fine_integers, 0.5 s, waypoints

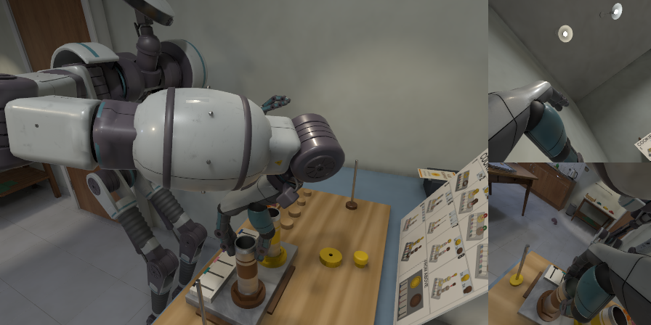R 646 -316 163, 0 -1 -100, -100 -1 0, 35, tips 21 29 153, 34 85 154, 9 85 154. L 477 313 249, 100 -1 -2, -2 9 -100, 119, tips 21 14 152, 30 -130 154, 6 -130 154. Base. Camera 876 -690 543, -47 79 -40, 87 49 -5
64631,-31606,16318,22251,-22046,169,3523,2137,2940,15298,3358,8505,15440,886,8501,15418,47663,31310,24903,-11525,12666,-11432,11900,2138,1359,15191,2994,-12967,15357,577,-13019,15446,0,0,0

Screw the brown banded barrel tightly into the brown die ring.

64637,-31661,16091,13894,-28047,47,2025,2251,4657,14935,3313,7660,15251,868,7791,15200,47704,31303,24893,-11526,12669,-11430,11900,2137,1350,15194,2994,-12957,15361,577,-13008,15449,5,-1,1
